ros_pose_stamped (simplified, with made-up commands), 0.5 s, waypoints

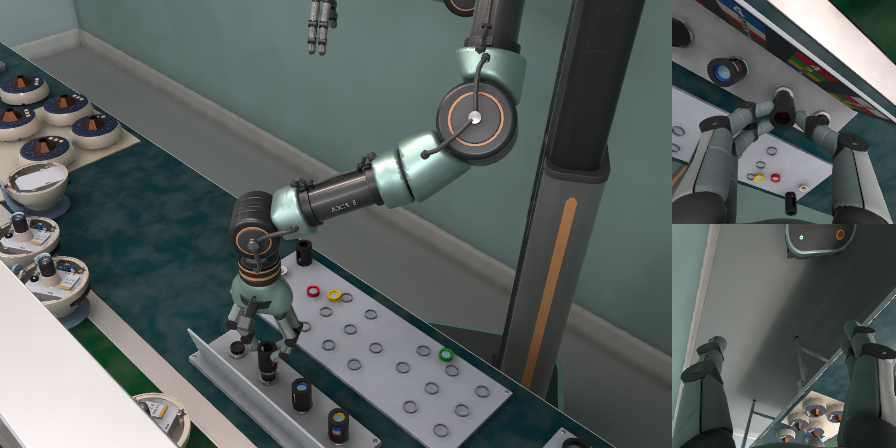R 432 -237 266, 0 0 -100, 0 100 0, 126, tips 0 -75 146, 12 74 147, -12 74 147. L 337 515 76, 0 0 -100, 100 -4 0, 21, tips 0 20 145, 12 -19 146, -12 -18 146. Base. Camera 61 1229 893, 18 -77 -61, -97 -23 1
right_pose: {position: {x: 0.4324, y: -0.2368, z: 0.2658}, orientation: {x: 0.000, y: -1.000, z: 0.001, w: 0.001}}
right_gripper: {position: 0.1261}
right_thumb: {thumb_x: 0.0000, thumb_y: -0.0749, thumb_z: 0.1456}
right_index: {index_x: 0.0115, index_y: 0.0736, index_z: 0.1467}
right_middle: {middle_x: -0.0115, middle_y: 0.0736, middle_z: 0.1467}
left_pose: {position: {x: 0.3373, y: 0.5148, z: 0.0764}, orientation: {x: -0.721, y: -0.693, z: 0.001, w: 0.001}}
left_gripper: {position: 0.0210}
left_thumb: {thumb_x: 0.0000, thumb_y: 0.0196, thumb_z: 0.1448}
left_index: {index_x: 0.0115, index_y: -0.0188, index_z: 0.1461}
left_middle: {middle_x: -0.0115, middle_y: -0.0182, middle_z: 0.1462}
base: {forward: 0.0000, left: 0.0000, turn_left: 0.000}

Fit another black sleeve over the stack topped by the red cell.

right_pose: {position: {x: 0.4324, y: -0.2368, z: 0.2657}, orientation: {x: 0.000, y: -1.000, z: 0.001, w: 0.000}}
left_pose: {position: {x: 0.3377, y: 0.5145, z: 0.0644}, orientation: {x: -0.721, y: -0.693, z: 0.000, w: 0.001}}
left_gripper: {position: 0.0065}
left_thumb: {thumb_x: 0.0000, thumb_y: 0.0079, thumb_z: 0.1406}
left_index: {index_x: 0.0115, index_y: -0.0097, index_z: 0.1434}
left_middle: {middle_x: -0.0115, middle_y: -0.0093, middle_z: 0.1435}
